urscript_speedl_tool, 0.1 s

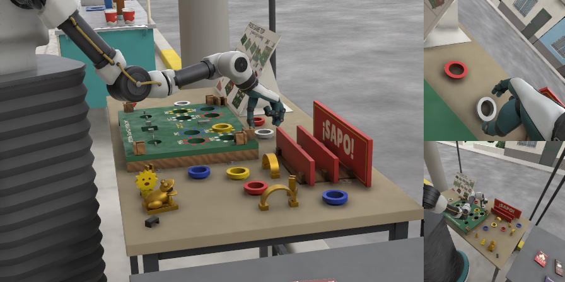R 135 556 1834, 0 100 0, 90 0 43, 65, tips 15 7 124, 24 87 125, 6 88 125, -10 40 66, -21 39 60. Base. Camera 600, -1 31 95, 100 4 0

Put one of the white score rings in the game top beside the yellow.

speedl(in_tool([-0.001, 0.000, 0.057, 0.00, 0.00, 0.00]), a=5)
rq_move(109)
set_thumb([0.000, 0.000, 0.000])
set_index([0.000, -0.016, 0.000])
set_middle([0.000, -0.013, 0.000])
set_ring([-0.013, 0.000, 0.001])
set_little([-0.007, -0.010, 0.004])
set_base([0.000, 0.000, 0.00])
